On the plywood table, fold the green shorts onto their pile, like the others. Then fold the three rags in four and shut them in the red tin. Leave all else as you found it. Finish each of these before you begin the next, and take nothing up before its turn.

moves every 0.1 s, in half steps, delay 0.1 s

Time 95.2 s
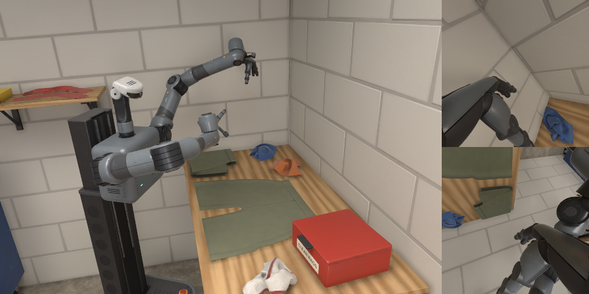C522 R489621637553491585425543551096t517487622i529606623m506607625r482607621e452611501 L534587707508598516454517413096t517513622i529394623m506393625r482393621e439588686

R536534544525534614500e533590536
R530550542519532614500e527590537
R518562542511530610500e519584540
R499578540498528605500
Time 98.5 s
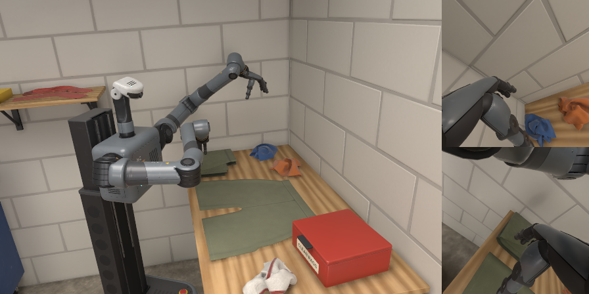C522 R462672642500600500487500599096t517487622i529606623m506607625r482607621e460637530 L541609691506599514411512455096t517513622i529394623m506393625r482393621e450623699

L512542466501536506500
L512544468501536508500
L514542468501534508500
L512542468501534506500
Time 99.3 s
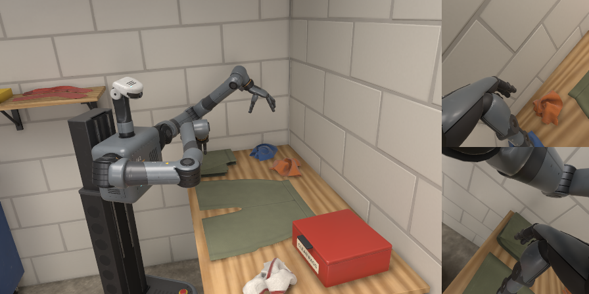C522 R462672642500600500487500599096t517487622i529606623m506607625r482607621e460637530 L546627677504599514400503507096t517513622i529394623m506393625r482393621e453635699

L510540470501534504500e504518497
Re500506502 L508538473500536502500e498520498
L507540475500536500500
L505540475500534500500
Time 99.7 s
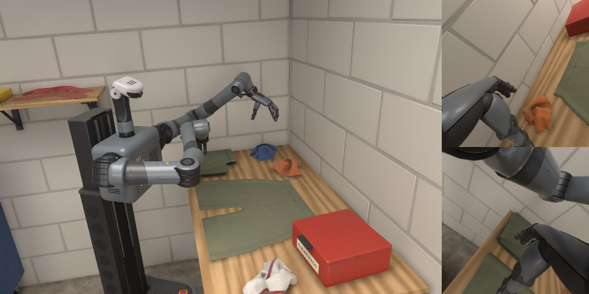C522 R462673642500600500487500599096t517487622i529606623m506607625r482607621e460638530 L548636671505599513406500534096t517513622i529394623m506393625r482393621e454640698

L505540475498534500500
L505540475498536500500
L505540477500536500500
L507538475500536500500
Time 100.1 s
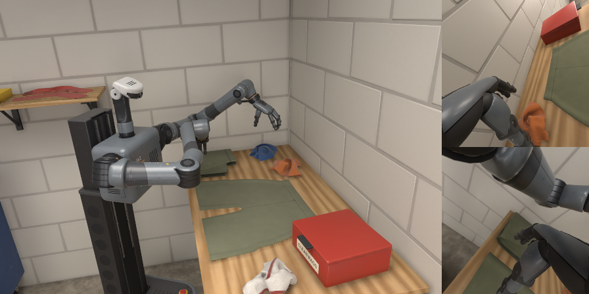C522 R462672642500600500487500599096t517487622i529606623m506607625r482607621e460638530 L549645666508599511418500557096t517513622i529394623m506393625r482393621e455645697

L507538475500536500500
L505540475500536500500
L505540475500536500500
L505540475500536500500
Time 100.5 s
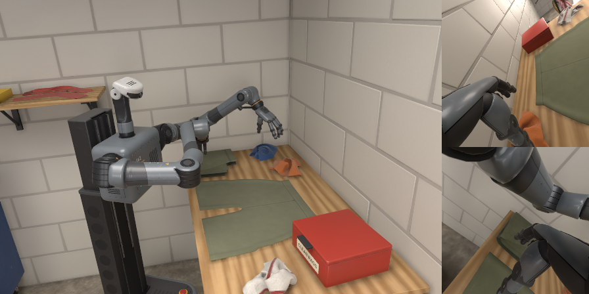C522 R462672642500600500487500599096t517487622i529606623m506607625r482607621e460638530 L551654660510599509436500577096t517513622i529394623m506393625r482393621e458649694

L505540475500536500500
L507538475498534500500
L507538477498534500500
L505540475500536500500
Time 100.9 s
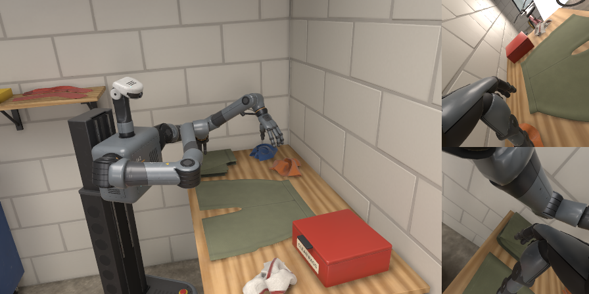C522 R462672642500600500487500599096t517487622i529606623m506607625r482607621e460638530 L552662655512599505459500591096t517513622i529394623m506393625r482393621e461653691

L505540475500536498500
L507540475500536498500
L507540475500536500500
L507538475500536500500
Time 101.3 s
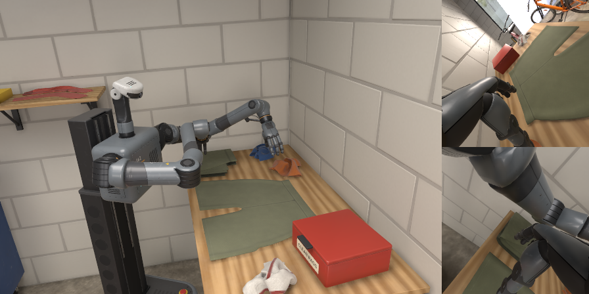C522 R462672642500600500487500599096t517487622i529606623m506607625r482607621e460638530 L553671649514599502485500599096t517513622i529394623m506393625r482393621e466656686

L505536477500532500500
L502522486500520500500
hold
hold
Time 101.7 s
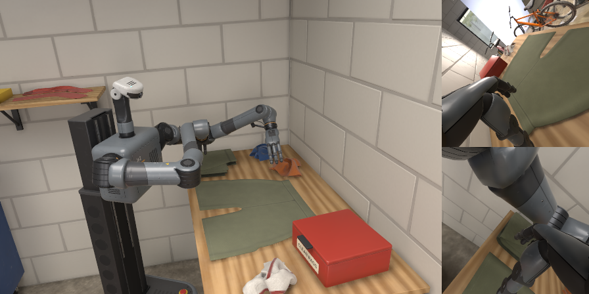C522 R463672642500600500487500599096t517487622i529606623m506607625r482607621e460638530 L554677645514599499505500600096t517513622i529394623m506393625r482393621e470657682

hold
L500500500
hold
R498508500t500505501i499495501m500494500r500495500 L500506498t500495501i499505501m500506500r501506500
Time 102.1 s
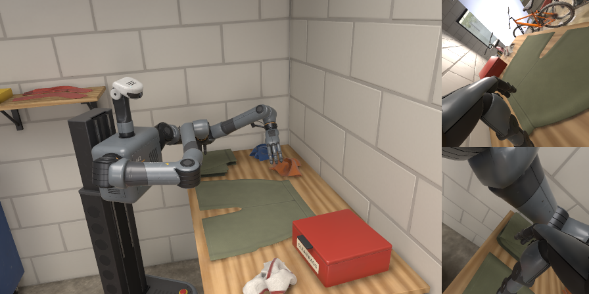C522 R462672642500600500487500599096t517487622i529606623m506607625r482607621e460638530 L554677645514599499504500600096t517513622i529394623m506393625r482393621e470657682

R498522502t500511502i499489501m500489500r501489500 L499518494500502502500t500489502i499511501m500511500r501511500
R499532504500502500500i499489501m500488500r501488500 L497528492501504504500i499511501m500512500r501512500
R499536504t500512500i499488500m500488500r501488500 L499530492501504504500t500488500i499512500m500512500r501512500
R498536502t500511500i499488500m500488500r501488500 L497530492501504504500t500489500i499512500m500512500r501512500
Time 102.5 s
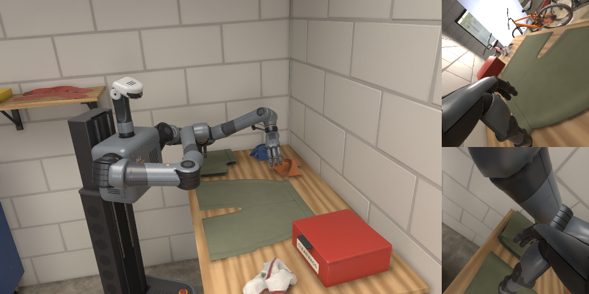C522 R462679643500600500488500599078t517499624i528593625m506594625r483594621e460640530 L554682644512599499506500600078t517501624i528407625m506406625r483406621e470658681

R496536503500502500500t500510500i499490500m500489500r501489500 L497530490501504504500t500490500i499510500m500511500r501511500
R498536502t500505500i500497500m500498500r501494500 L497530490501504504500t500495500i500503500m500502500r501506500
R499536504500502498500t501518499i499491500m500495500r500497500 L499530490500504502500t501482499i499509500m500505500r500503500
R499534504t500503500i500499500m500498500 L499530492500504502500t500497500i500501500m500502500
